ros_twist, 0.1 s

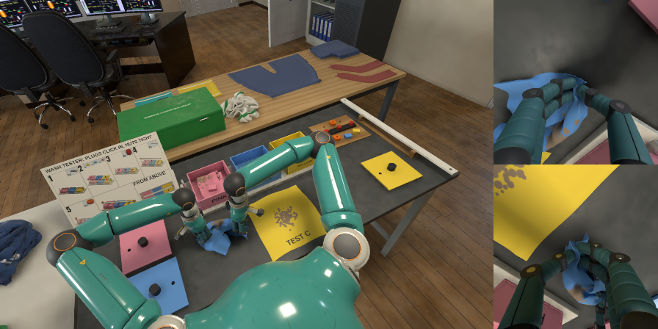R 380 -57 50, -1 0 -100, -76 65 1, 1, tips 0 -9 143, 12 9 145, -12 9 145. L 432 97 17, 0 0 -100, 86 51 -1, 1, tips 0 9 144, 12 -8 145, -12 -9 145. Base. Camera -85 67 850, 66 -24 -71, -42 -90 -9

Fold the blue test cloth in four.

right_twist: {linear: {x: 0.009, y: -0.004, z: 0.020}, angular: {x: 0.00, y: 0.00, z: 0.09}}
right_gripper: {position: 0.000}
right_thumb: {thumb_x: 0.000, thumb_y: 0.000, thumb_z: 0.000}
right_index: {index_x: 0.000, index_y: 0.000, index_z: 0.000}
right_middle: {middle_x: 0.000, middle_y: 0.000, middle_z: 0.000}
left_twist: {linear: {x: -0.009, y: 0.004, z: 0.020}, angular: {x: -0.01, y: -0.01, z: -0.09}}
left_gripper: {position: 0.000}
left_thumb: {thumb_x: 0.000, thumb_y: 0.000, thumb_z: 0.000}
left_index: {index_x: 0.000, index_y: 0.000, index_z: 0.000}
left_middle: {middle_x: 0.000, middle_y: 0.000, middle_z: 0.000}
cmd_vel: {linear: {x: 0.000, y: 0.000}, angular: {z: 0.00}}
